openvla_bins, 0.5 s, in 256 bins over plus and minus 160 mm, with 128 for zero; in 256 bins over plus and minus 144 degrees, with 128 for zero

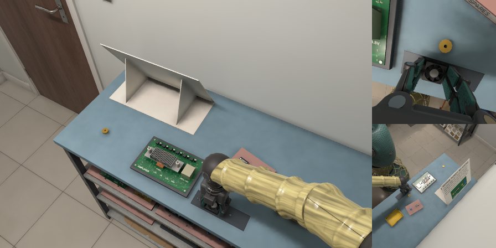R 93 263 1022, 3 61 79, 87 37 -33, 56. Base. Camera 997, -3 -61 -79

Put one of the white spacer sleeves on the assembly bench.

96 78 106 128 118 116 47 128 128 128
